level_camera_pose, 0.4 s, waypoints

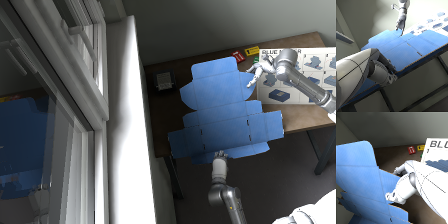R 178 1345 1034, -66 65 -38, -13 41 90, 35, tips 14 25 134, 25 76 135, 6 76 135, -11 77 131. L 41 1576 761, 15 66 74, 0 74 -67, 0, tips 17 -42 134, 26 -56 135, 8 -57 135, -11 -55 131. Base. Camera 2373, -13 82 55, 99 15 0
R545836509434565462487541590035t500500500i500500500m500500500r500500500 L510894440515566574500574433000t500500500i500500500m500500500r500500500 B500500500

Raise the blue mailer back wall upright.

R544837508434565462487541590028t501504501i500496501m500495500r500495500 L510895441515567572500573432000t503468485i495518492m498508497r500504498
